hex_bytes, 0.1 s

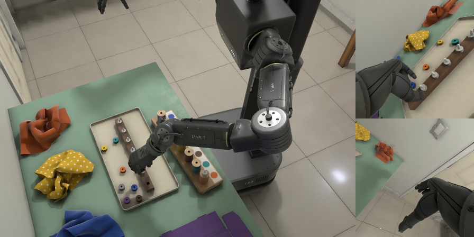R -247 817 1170, 0 100 0, -96 0 -29, 81, tips 13 -10 103, 18 89 104, 3 90 105, -11 90 102, -24 88 86. L -118 1004 571, 0 100 0, 96 0 30, 22, tips 12 -15 104, 13 -63 105, 5 -37 62, -8 -34 55, -18 -33 50. Base. Camera 1065, 0 79 61, 100 0 0

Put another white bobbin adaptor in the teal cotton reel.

8008008008008008000008008008008008008008008008008008008008008008007FA801872800800800C717FF7C180080083F800800800800800800800800800800800800800
